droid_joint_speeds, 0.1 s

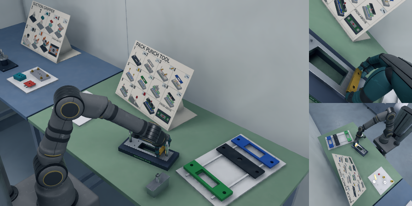R joints 23 14 -8 116 59 33 -84, 477 -134 45, 3 8 -100, 99 16 4, 46, tips 13 10 104, 20 73 105, 6 64 105. Torso joints 496. Base. Camera -328 -859 1013, 60 57 -56, 69 -73 -1

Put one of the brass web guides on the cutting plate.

[0.02, 0.02, -0.01, -0.02, 0.00, 0.02, -0.01, 0.62, 0.000, 0.000, 0.000, 0.000, 0.000, 0.000, 0.000, 0.000, 0.000, 0.000, 0.000, 0.000, 0.00]
